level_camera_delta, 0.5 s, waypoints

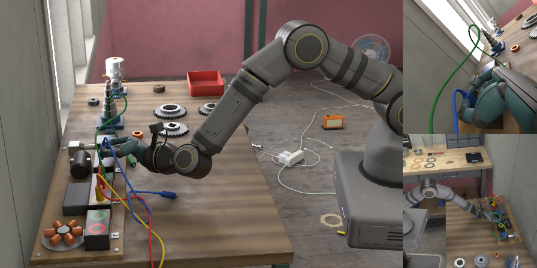R -219 566 1120, -99 5 -13, -12 15 98, 5, tips 14 26 90, 16 48 92, 6 38 53. Camera 645, 0 43 90, 100 0 0

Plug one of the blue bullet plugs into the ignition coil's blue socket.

R497511501501500502495t502505498i501496498m500500500
